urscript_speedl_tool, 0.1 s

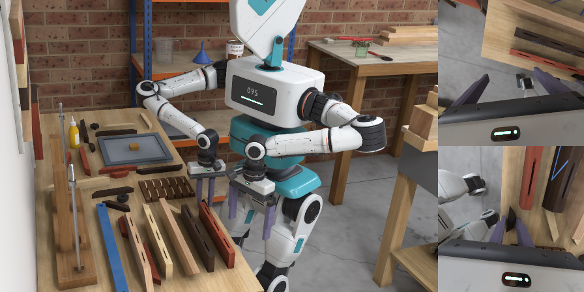R 1 933 1518, 0 100 1, -96 0 -29, 28. L 138 819 1222, 0 100 0, -70 0 72, 128. Base. Camera 957, 2 42 91, 100 -6 0

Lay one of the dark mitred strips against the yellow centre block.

speedl(in_tool([0.000, 0.000, 0.000, 0.00, 0.00, 0.00]), a=5) # right
rq_move(254) # right
speedl(in_tool([0.000, 0.000, 0.000, 0.00, 0.00, 0.00]), a=5) # left
rq_move(0) # left
set_base([0.000, 0.000, 0.00])
